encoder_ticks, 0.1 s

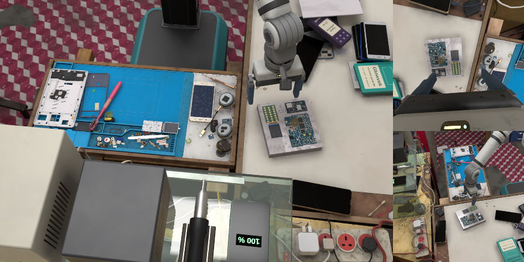R joints -33 60 63 -2 51 19, 670 384 156, 11 3 -99, 26 -97 0, 110. Torso joints 565. Camera 1295 282 1115, -46 -8 -88, -11 99 -3
1675,2730,2764,2023,2629,2264,110,565

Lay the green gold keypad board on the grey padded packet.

done
